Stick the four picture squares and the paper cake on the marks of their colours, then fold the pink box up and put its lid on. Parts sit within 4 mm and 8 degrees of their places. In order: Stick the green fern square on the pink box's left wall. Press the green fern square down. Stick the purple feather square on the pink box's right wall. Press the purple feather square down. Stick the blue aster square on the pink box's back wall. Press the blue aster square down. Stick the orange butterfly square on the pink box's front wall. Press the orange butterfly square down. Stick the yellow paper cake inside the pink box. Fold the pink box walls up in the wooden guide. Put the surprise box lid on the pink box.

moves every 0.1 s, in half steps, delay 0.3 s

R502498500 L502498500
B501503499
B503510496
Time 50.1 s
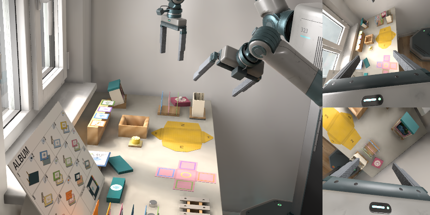C521 R516634759500600500444500583128e570502777 L545613599465568565592537512128e642611550

L504498498 B507519491
B511529486
B515538482
B518546478
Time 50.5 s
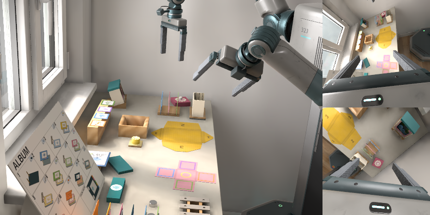C521 R518634757500600500445501584128e572502774 L545613597465568565592537511128e641611546

B521553475
B522558473
B524562471
B525564469
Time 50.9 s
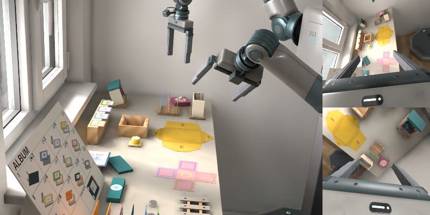C521 R525634748500600500450500586128e578502765 L543613587469568567593537506128e638611534

B526565469
B525564469
B525562470
B523559472
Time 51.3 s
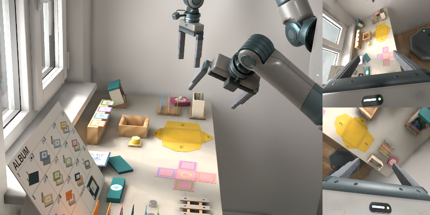C521 R537634731500600500459500591128e592502741 L539613569476568569593537497128e627611505

B521554475
B518547478
B515540481
B511532485
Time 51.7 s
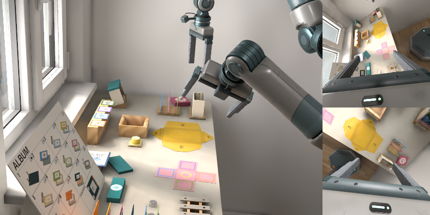C521 R544634718500600500465500594128e599502725 L535613556481568571593536490128e618611488

B508522489
B505512494
hold
hold
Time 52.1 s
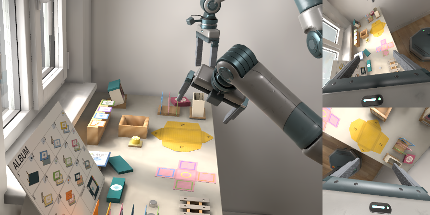C521 R549634708500600500470500596128e605502711 L531613546485567572592537485128e611611473

hold
hold
R502496496
hold
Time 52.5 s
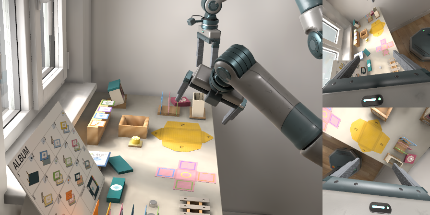C521 R550634708500600500471500596128e606502709 L531613546485568572592537485128e609611470

hold
hold
hold
hold
